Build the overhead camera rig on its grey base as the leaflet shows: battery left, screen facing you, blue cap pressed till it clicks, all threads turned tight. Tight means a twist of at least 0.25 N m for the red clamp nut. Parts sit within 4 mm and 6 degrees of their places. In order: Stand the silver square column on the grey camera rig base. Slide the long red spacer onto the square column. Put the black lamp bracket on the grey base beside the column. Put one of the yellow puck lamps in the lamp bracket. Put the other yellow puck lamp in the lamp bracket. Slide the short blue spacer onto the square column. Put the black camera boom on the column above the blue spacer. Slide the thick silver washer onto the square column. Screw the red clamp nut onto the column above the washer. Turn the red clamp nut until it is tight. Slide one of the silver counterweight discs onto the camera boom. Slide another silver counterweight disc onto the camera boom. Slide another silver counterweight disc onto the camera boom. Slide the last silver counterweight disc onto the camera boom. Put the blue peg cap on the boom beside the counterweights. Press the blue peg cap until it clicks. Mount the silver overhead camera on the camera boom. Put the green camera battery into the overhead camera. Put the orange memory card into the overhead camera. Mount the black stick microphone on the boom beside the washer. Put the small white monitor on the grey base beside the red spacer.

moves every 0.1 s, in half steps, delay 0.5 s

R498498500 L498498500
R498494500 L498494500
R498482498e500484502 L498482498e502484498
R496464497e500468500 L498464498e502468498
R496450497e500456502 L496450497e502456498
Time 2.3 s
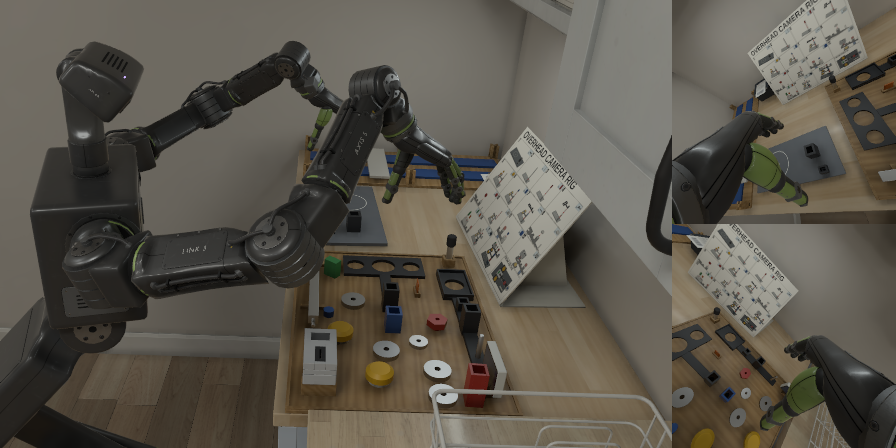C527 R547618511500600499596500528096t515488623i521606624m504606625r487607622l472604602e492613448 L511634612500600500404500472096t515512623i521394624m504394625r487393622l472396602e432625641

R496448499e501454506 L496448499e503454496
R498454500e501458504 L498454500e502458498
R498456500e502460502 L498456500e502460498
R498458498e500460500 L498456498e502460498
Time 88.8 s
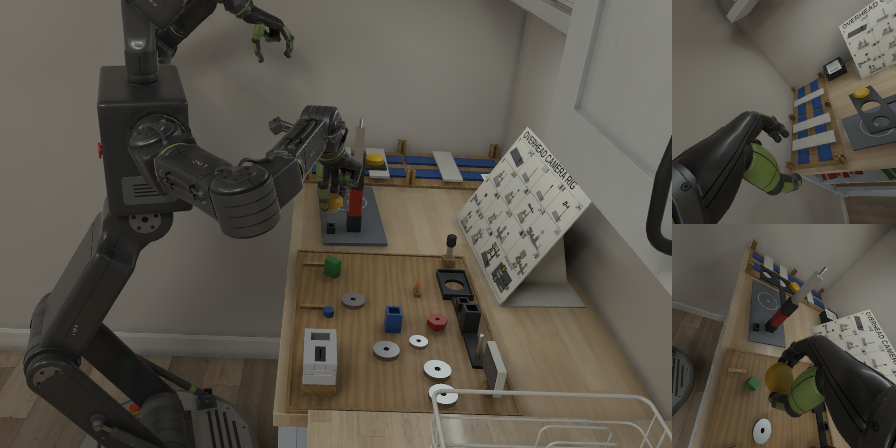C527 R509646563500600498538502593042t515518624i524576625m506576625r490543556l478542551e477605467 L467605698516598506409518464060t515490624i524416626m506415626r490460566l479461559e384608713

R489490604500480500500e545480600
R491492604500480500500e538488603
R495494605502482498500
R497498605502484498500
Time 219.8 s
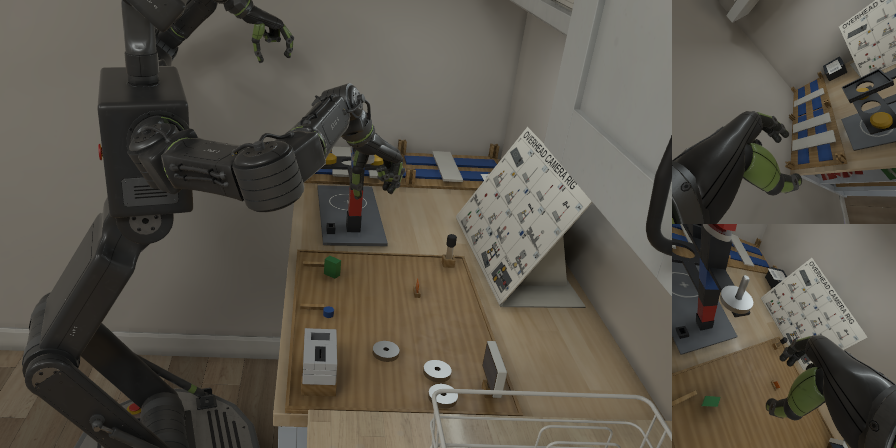C527 R532640557500600497583502556062t515508624i524585625m506585625r490540566l479539560e483599473 L467604698516598506409517464060t515490624i524416626m506415626r490460566l479461559e384609713

R509556408
R508556410
R510560412502498500500
R510564414
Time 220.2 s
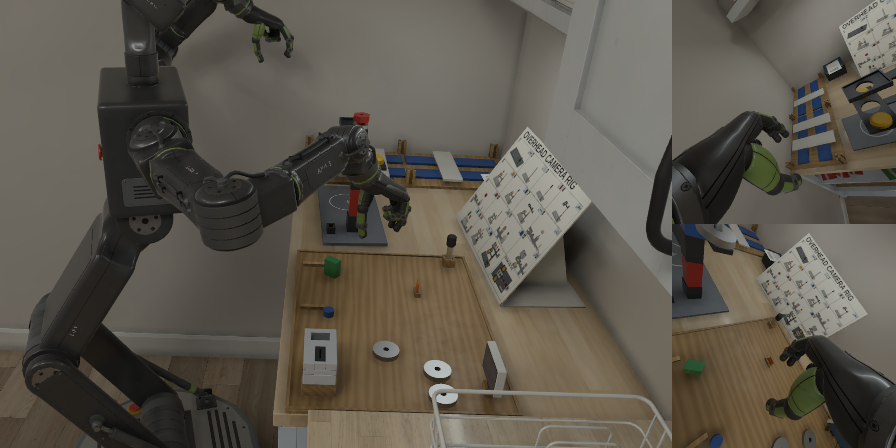C527 R534652536500600498582502557062t515508624i524585625m506585625r490540566l479539560e469609461 L467604698516598506409518464060t515490624i524416626m506415626r490460566l479461559e385609713

R509564422
R507562434
R505556456
R502546478
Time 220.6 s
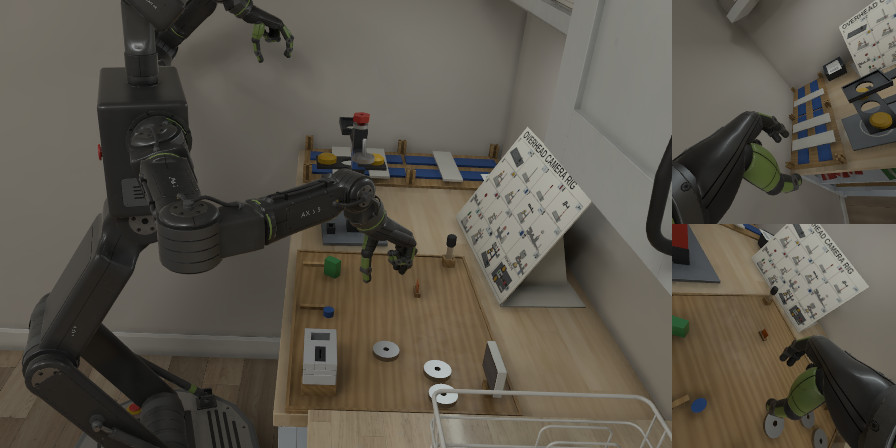C527 R537665516499600499582501557062t515508624i524585625m506585625r490540566l479539560e457615456 L467604697516598506409518464060t515490624i524416626m506415626r490460566l479461559e385609713

R499526494
R498508500
hold
hold
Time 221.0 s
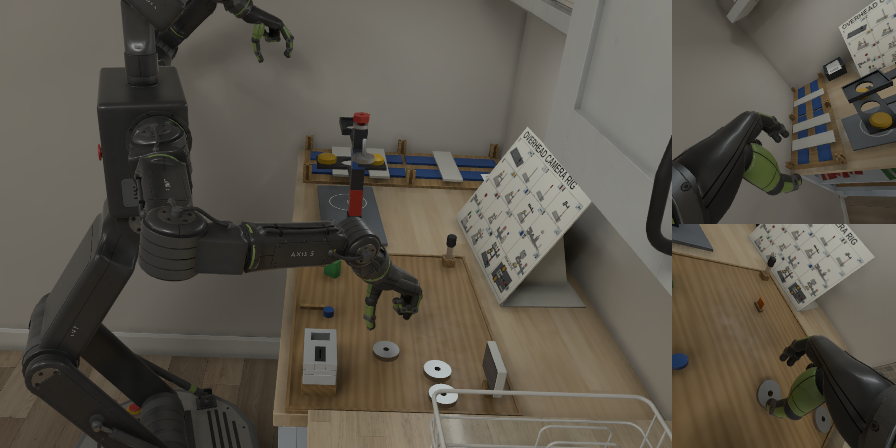C527 R539679499499600500582501557062t515508624i524585625m506585625r490540566l479539560e452616454 L467604697516598506409518464060t515490624i524416626m506415626r490460566l479461559e385609713

hold
hold
R499498504
hold
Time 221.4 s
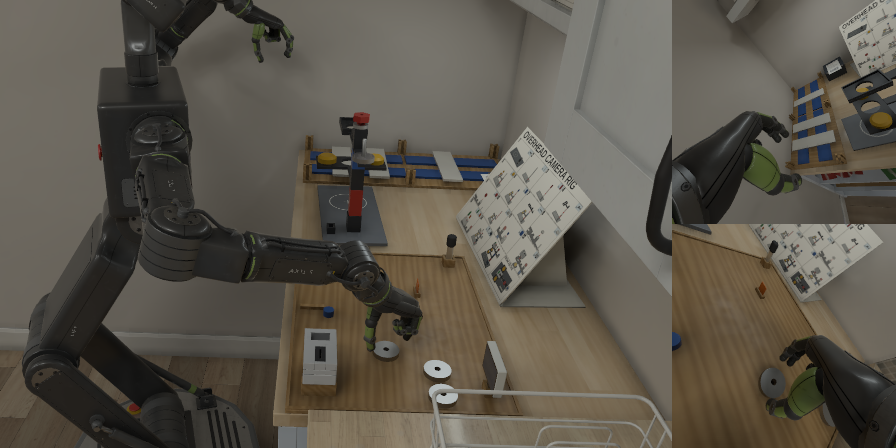C527 R539686496499600500582501557062t515508624i524585625m506585625r490540566l479539560e453616454 L467604697516598506409518464060t515490624i524416626m506415626r490460566l479461559e385609713

R500498502
hold
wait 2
R498502500
R498506500
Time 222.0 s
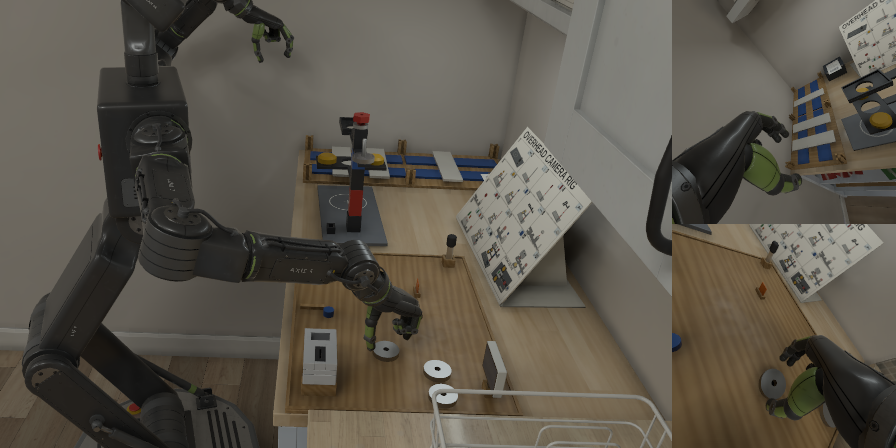C527 R539686497499600500582501557062t515508624i524585625m506585625r490540566l479539560e453616454 L467604697516598506409518464060t515490624i524416626m506415626r490460566l479461559e385609713

R498508500
R498508498
R498510498502502500500
R498510500
R500510500
R500510500
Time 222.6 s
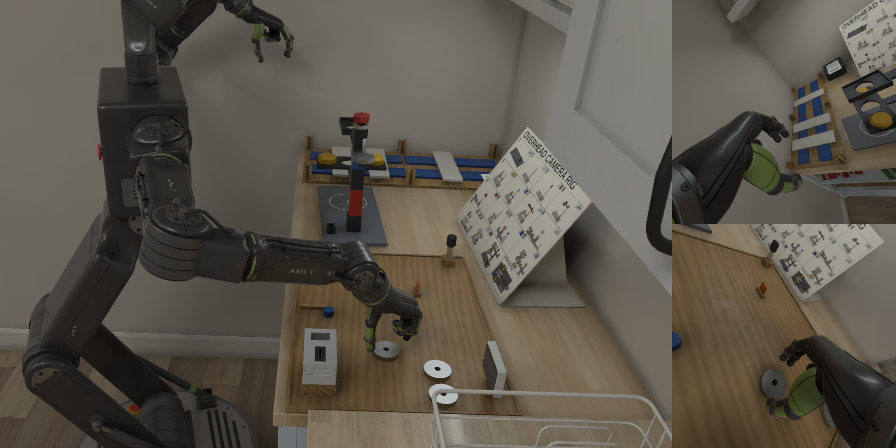C527 R539687497499600500582501557062t515508624i524585625m506585625r490540566l479539560e453616455 L467604697516598506409518464060t515490624i524416626m506415626r490460566l479461559e385609713

R498510500
R498510502
R500508502
R498498500
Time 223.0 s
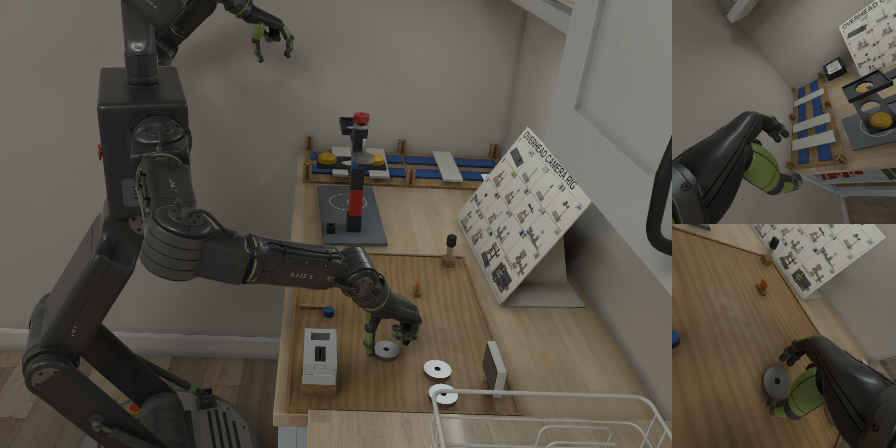C527 R539689497499600501583500556062t515508624i524585625m506585625r490540566l479539560e454616455 L467604697516598506409518464060t515490624i524416626m506415626r490460566l479461559e385609713

Rm500502501
hold
hold
hold
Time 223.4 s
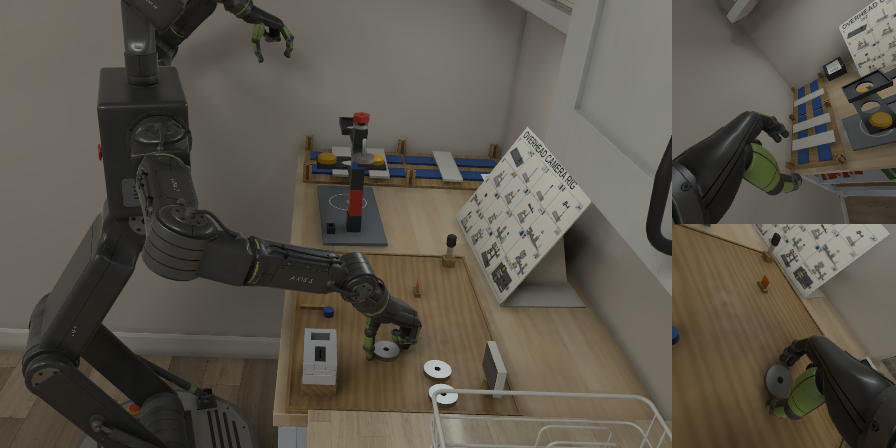C527 R539691497499600501583500556061t515508624i524585625m506584625r490540566l479539560e455616455 L467604697516598506409518464060t515490624i524416626m506415626r490460566l479461559e385609713

hold
Rt500507500i500494500m500495500
Rt500513500i500488500m500488500
Rt500512500i500488500m500488500
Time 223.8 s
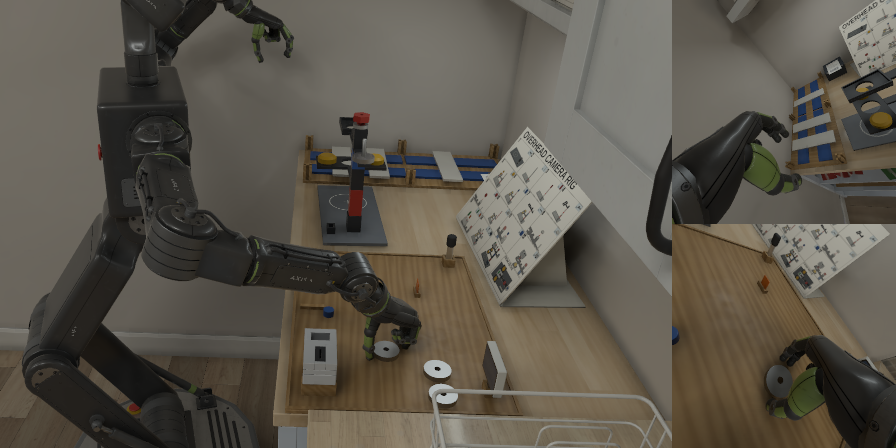C527 R539691497499600501583500556062t515508624i524585625m506585625r490540566l479539560e455616455 L467604697516598506409518464060t515490624i524416626m506415626r490460566l479461559e385609713

Rt500499500i500501500m500499500
Rt500504499i500501499m500501499r500500499l500500499
Rt501514498i499496499m500497499r500500497l500500497
R500498500t501521496i499490499m500492498
R500492500r500500497l501500497
R500486500t501521495i499487498m500487497r500500497
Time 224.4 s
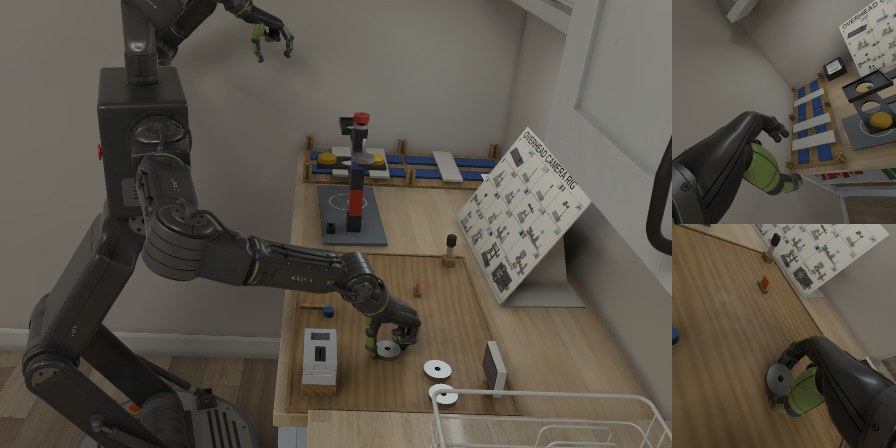C527 R539691497499600501583500556047t515515624i524577625m506577625r490540566l479539560e455616455 L467604697516598506409518464060t515490624i524416626m506415626r490460566l479461559e385609713

R500478500i499486498l501500498
R498474500i499487498r500500497l500500498
R498470502t502522495l500500498
R498468502r499500497l500500498
R498470500
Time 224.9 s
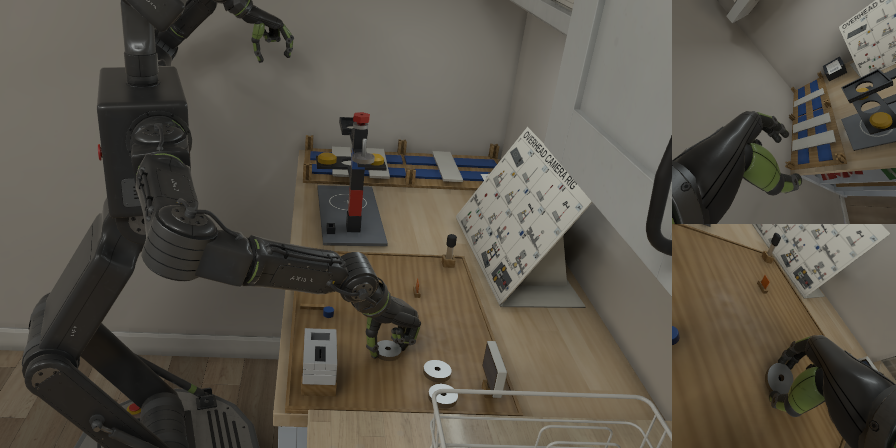C527 R539691496499600501583501556043t515520624i524577625m506577625r491540563l479540557e455616455 L467604697516598506409518464060t515490624i524416626m506415626r490460566l479461559e385609713

R498472500r500501498l500501498
hold
R500492502
Rr499502499l500501499
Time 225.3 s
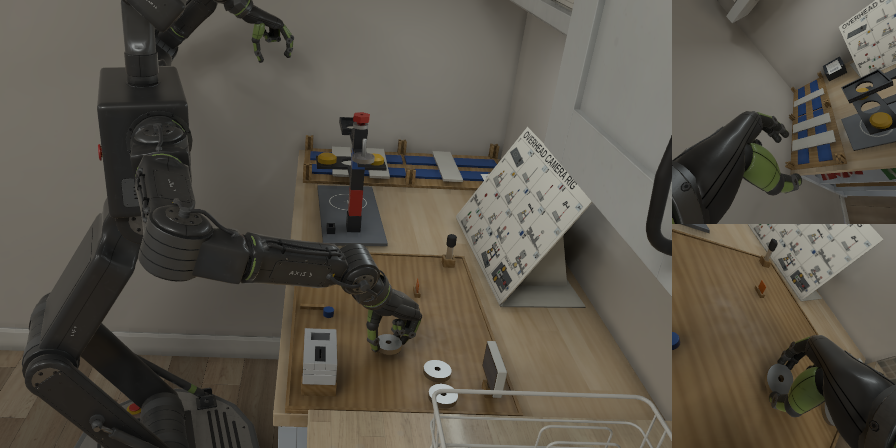C527 R539686496499600501583500556042t515519624i524575625m506576625r491540559l479540554e453616454 L467604697516598506409518464060t515490624i524416626m506415626r490460566l479461559e385609713

hold
R498494502
R496474512
R496452526
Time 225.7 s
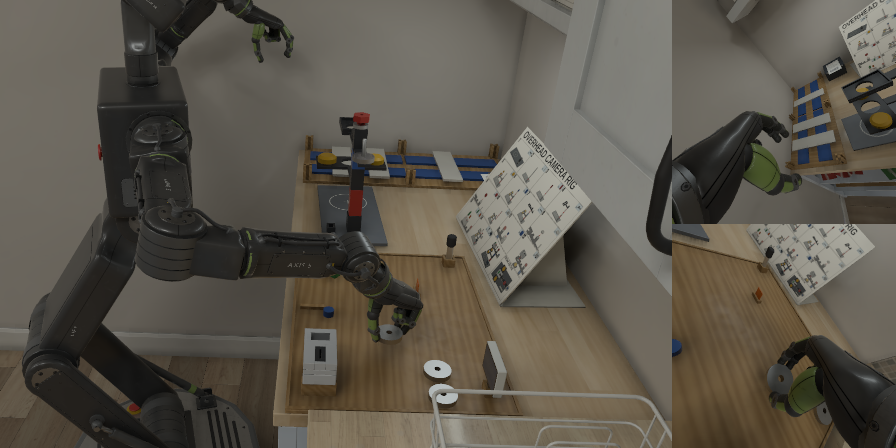C527 R539681496499600501583500556042t515519624i524575625m507576625r491541557l479541552e452616454 L467604697516598506409518464060t515490624i524416626m506415626r490460566l479461559e385609713

R492438547498502500500
R489432569498504500500
R489430579500506500500
R489432583500508500500
R488434585500508500500
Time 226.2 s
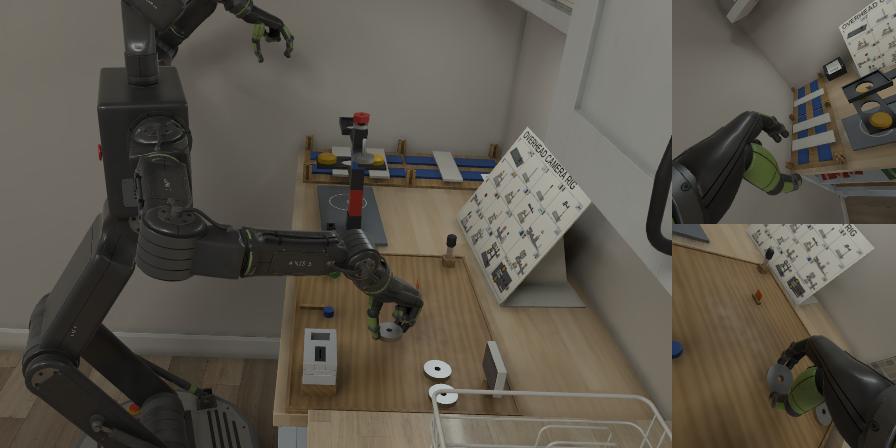C527 R539679497499600501582500557042t515519624i524575625m507576625r490542556l478542551e452616454 L467604697516598506409518464060t515490624i524416626m506415626r490460566l479461559e385609713

R490436586500506500500
R488438585500506500500
R488438587500508500500e560472532
R488438587500508502500t503523495r500501500e567466539
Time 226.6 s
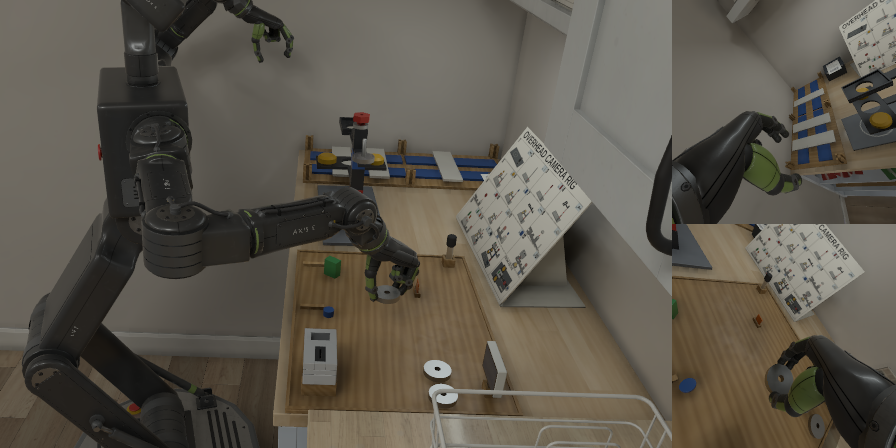C527 R537666511499600500584500554042t515519624i524575625m507576625r490542556l478542551e454615455 L467604697516598506409518464060t515490624i524416626m506415626r490460566l479461559e385609713

R488438587500508502500e568462545
R488442589500508500500e566458553
R488442589500508500500e563454559
R486442589500508500500e560450566
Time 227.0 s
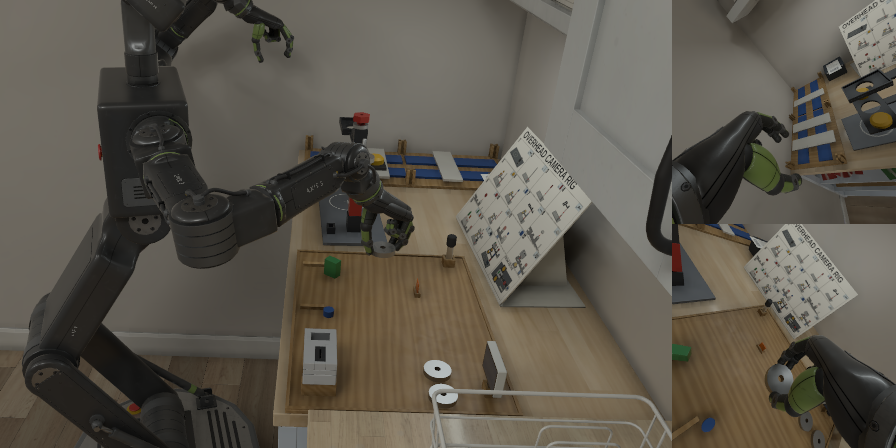C527 R535650532499600500587500549042t515519624i524575625m507576625r490542556l478542551e468610461 L467604697516598506409518464060t515490624i524416626m506415626r490460566l479461559e385609713

R488442589500508500500
R488444589500508500500
R486446589500506500500
R485448591502506500500
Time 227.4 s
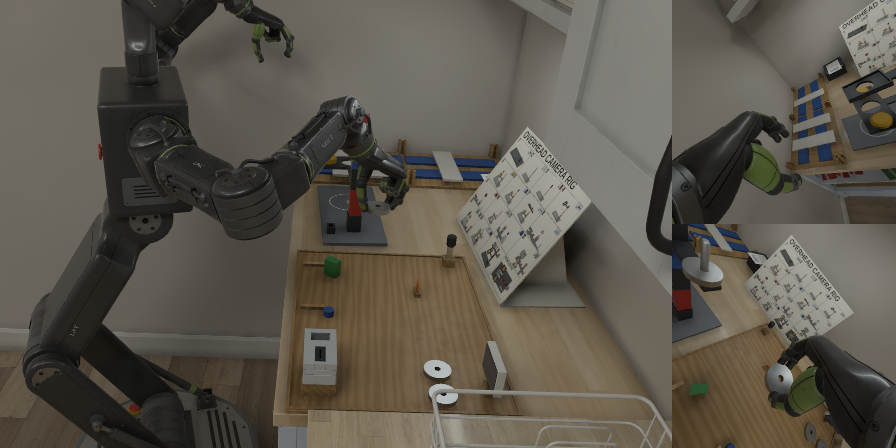C527 R533639549499600499590501544042t516518624i524575625m507576625r490543556l478542551e479604469 L467604698516598506409518464060t515490624i524416626m506415626r490460566l479461559e385609713

R487452591502506500500
R488460587500504500500e522456589
R487472579500504500500e515464581
R491496555e511482557
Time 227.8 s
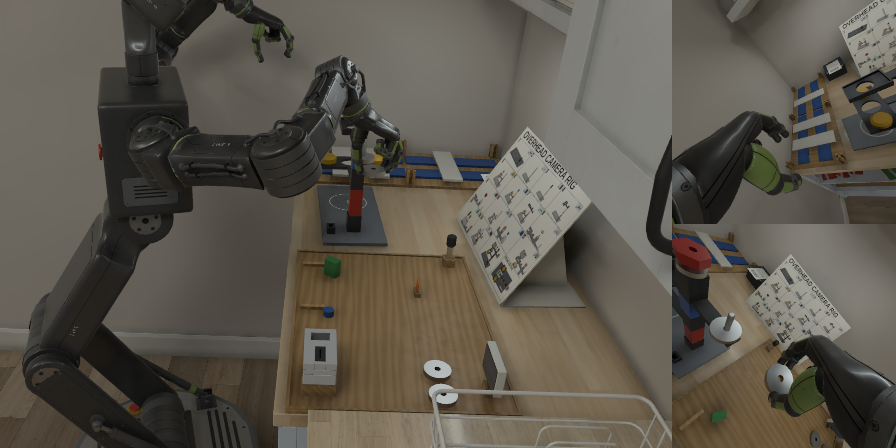C527 R530626571498600499593502538042t516518624i524575625m507576625r490543556l478542551e494591489 L467604698516598506409518464060t515490624i524416626m506415626r490460566l479461559e385609713

R493516529
R497516508
hold
R499498496
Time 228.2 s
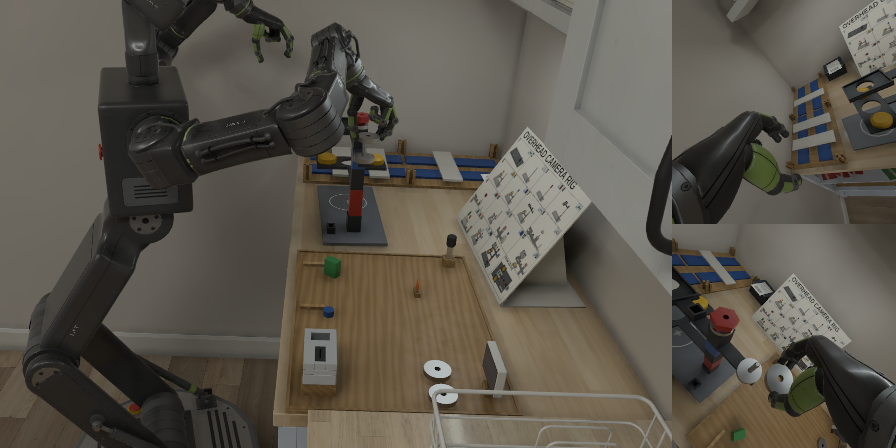C527 R528618589498600499594502535042t516518624i524575625m507576625r490543556l478542551e499583504 L467605698516598506409517464060t515490624i524416626m506415626r490460566l479461559e385609713

hold
hold
hold
R499498494
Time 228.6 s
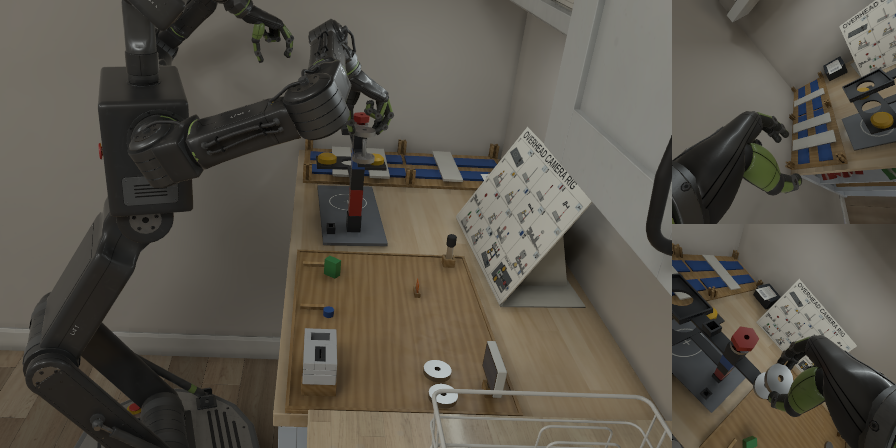C527 R526619597498600499594502533042t516518624i524575625m507576625r490543556l478542551e500582512 L467604698516598506409517464060t515490624i524416626m506415626r490460566l479461559e385609713

hold
R497498493
hold
hold
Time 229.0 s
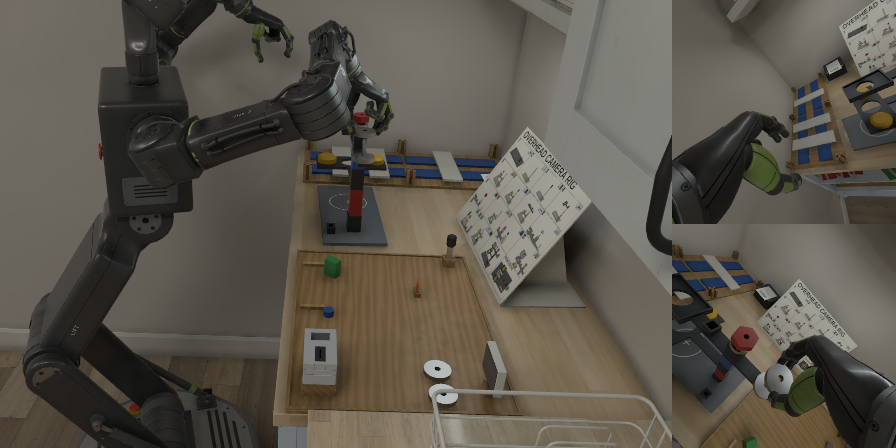C527 R526619597498600499594502533042t516518624i524575625m507576625r490543556l478542551e500582512 L467604698516598506409518464060t515490624i524416626m506415626r490460566l479461559e384609713

hold
R500498498
R502502498502500502500
R503506496501500504500
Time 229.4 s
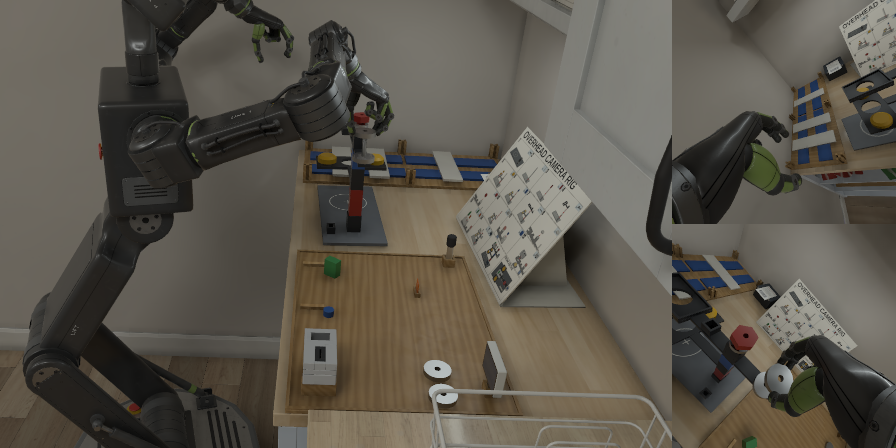C527 R526620597498600499594502534042t516518624i524575625m507576625r490543556l478542551e500582511 L467604698516598506409517464060t515490624i524416626m506415626r490460566l479461559e384609713

R501508496
R499508496
R498508498
R498508498
R498510498t501523495m499490498
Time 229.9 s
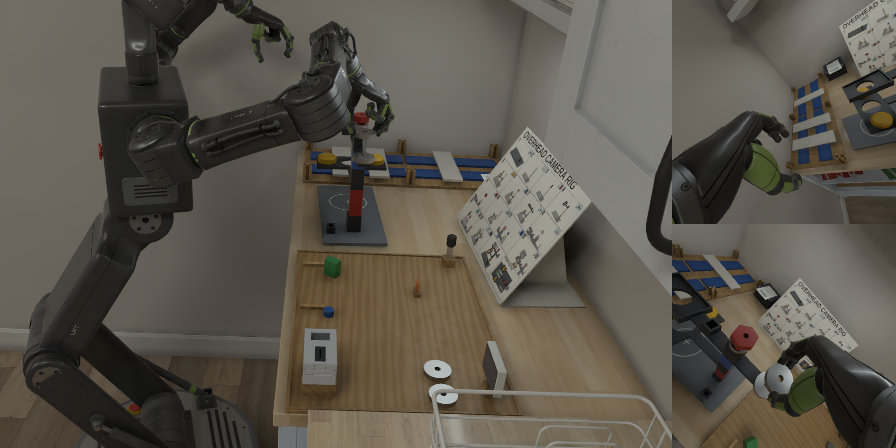C527 R527621597496600500594503533042t516518624i524575625m507576625r490543556l478542551e501583511 L467604698516598506409518464060t515490624i524416626m506415626r490460566l479461559e384609713

R499510496
R499508496
R499508496
R499508496
